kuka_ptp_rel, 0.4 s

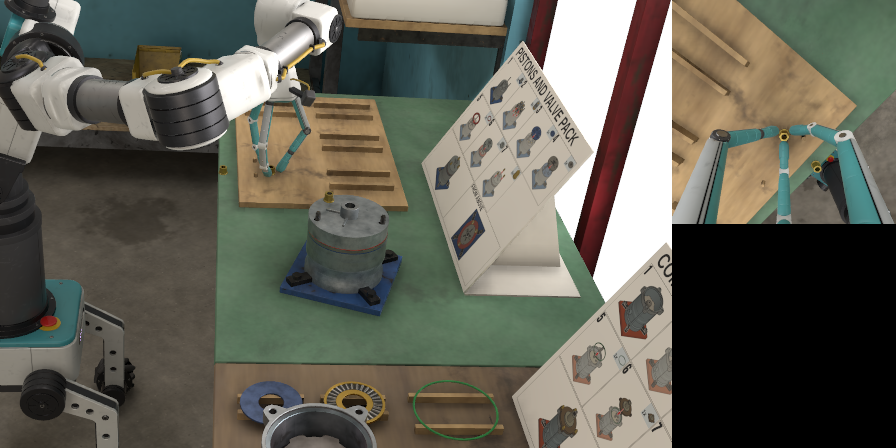R joints 136 51 -103 111 -72 92 52, 521 -163 25, 0 0 -100, -99 -12 0, 19, tips 0 -15 199, 14 8 199, -13 8 199. Torso joints 122. Base. Camera 353 -1747 908, 16 83 -53, 99 -13 9

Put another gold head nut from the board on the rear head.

GRIP(0.0)
SET_thumb({thumb_x 0.0, thumb_y 6.1, thumb_z 0.5})
SET_index({index_x -5.2, index_y -3.0, index_z 0.5})
SET_middle({middle_x 4.9, middle_y -3.6, middle_z 0.0})
